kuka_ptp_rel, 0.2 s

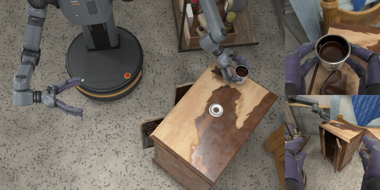R joints 28 22 -4 109 100 -91 41, 616 -54 921, -2 97 -26, 100 4 8, 151, tips 22 -87 176, 22 87 176, -22 87 176, -22 -87 176. L joints 87 112 -95 102 -141 47 -23, 512 804 773, 51 65 -56, 79 -61 0, 59, tips 22 40 175, 22 -39 175, -22 -42 176, -22 42 175. Torso joints 425. Camera 1278 255 2366, -40 0 -92, 9 100 -4

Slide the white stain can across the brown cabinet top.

R: PTP_REL {A1 0.04, A2 -0.02, A3 -0.06, A4 -0.03, A5 -0.05, A6 0.02, A7 0.01}
L: PTP_REL {A1 -0.54, A2 1.29, A3 2.42, A4 1.40, A5 3.98, A6 -1.68, A7 -5.55}
L: GRIP(44.3)
L: SET_thumb({thumb_x 0.0, thumb_y 0.0, thumb_z 0.9})
L: SET_index({index_x 0.0, index_y -1.1, index_z 1.0})
